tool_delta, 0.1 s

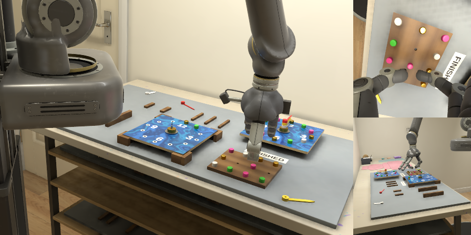R 221 428 869, 0 100 1, 30 -1 95, 14, tips 0 -20 158, 30 123 158, 0 18 160, -30 125 157. Base. Camera 487, 2 36 93, 100 -6 0

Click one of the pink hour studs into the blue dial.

R497497506500500500501t500500499i500502499m500500500r500500500 B500500500
